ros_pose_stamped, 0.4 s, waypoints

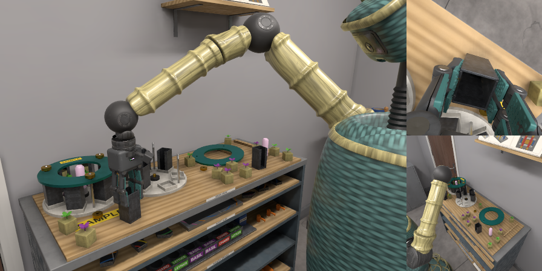R 655 219 969, 0 0 -100, -3 100 0, 44. Base. Camera 46 690 1362, 56 -78 -28, -81 -59 0
pose: {position: {x: 0.6550, y: 0.2190, z: 0.9685}, orientation: {x: -0.015, y: 1.000, z: -0.001, w: 0.000}}
gripper: {position: 0.0435}
base: {forward: 0.0000, left: 0.0000, turn_left: 0.000}

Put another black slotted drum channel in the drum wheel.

pose: {position: {x: 0.6560, y: 0.2117, z: 1.0277}, orientation: {x: -0.041, y: 0.999, z: -0.002, w: -0.002}}
gripper: {position: 0.0377}
base: {forward: 0.0001, left: 0.0000, turn_left: 0.000}
